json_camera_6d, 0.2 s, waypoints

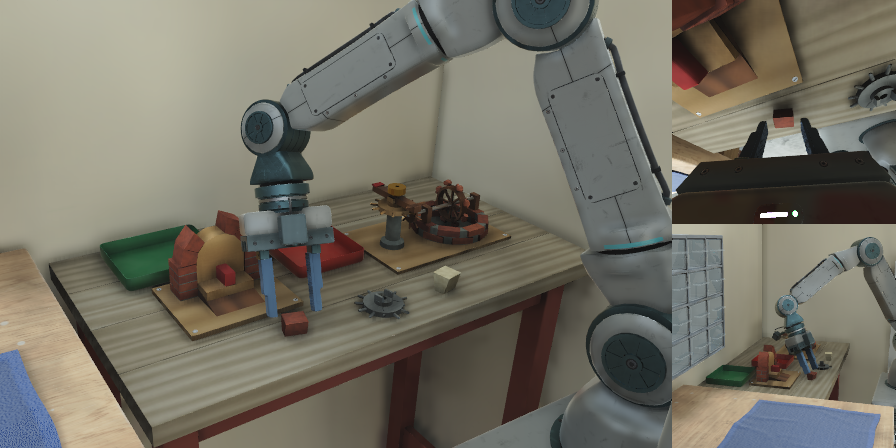R -54 102 863, 10 99 0, 95 -10 30, 47. Camera 497, 4 -91 -42
{"arm": {"position": [-0.054, 0.102, 0.863], "rotation": [-0.298, 0.027, 0.954, 0.949, -0.098, 0.299], "gripper": 0.047}}

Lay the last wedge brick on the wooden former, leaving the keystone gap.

{"arm": {"position": [-0.054, 0.113, 0.868], "rotation": [-0.298, 0.026, 0.954, 0.949, -0.097, 0.299], "gripper": 0.047}}
